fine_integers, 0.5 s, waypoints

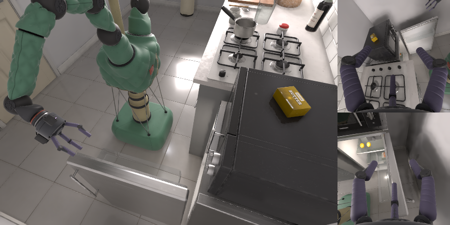R 201 -720 1017, 85 -9 -52, 15 -90 40, 80. L 469 70 1374, 21 -89 -41, -97 -23 0, 102. Camera 612 -913 1613, -22 58 -79, 94 34 -1
20103,-72005,101740,24656,4858,13484,7952,46901,6980,137416,17156,-13528,11098,10200

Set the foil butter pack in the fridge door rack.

34902,-62848,110948,22764,6730,12452,8927,46873,6998,137435,17136,-13528,11114,10200
